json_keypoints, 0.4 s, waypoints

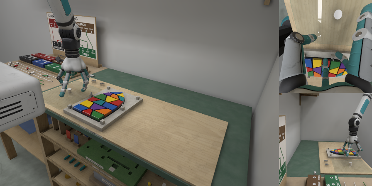R 480 244 83, -1 0 -100, 68 -73 -1, 73, tips 0 -52 146, 111 -36 131, 24 33 147, -24 34 147, -113 -37 129. Base. Camera 20 -423 438, 75 49 -44, 57 -82 5
{"arm": {"points": [481.1, 243.9, 203.0, 448.4, 278.1, 83.2, 511.9, 209.7, 82.8], "thumb": [0.0, -51.6, 146.4], "index": [110.9, -36.0, 131.0], "middle": [24.0, 33.2, 146.7], "ring": [-24.3, 33.6, 146.9], "little": [-112.5, -36.8, 129.5]}, "base": [0.0, 0.0, 0.000]}

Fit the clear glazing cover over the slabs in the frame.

{"arm": {"points": [490.8, 287.1, 202.8, 472.2, 315.9, 82.8, 508.1, 257.9, 82.8], "thumb": [0.0, -33.8, 146.5], "index": [113.0, -36.5, 128.9], "middle": [17.2, 24.0, 146.8], "ring": [-17.3, 24.5, 147.0], "little": [-112.4, -36.2, 129.9]}, "base": [-0.1, -0.5, 0.000]}
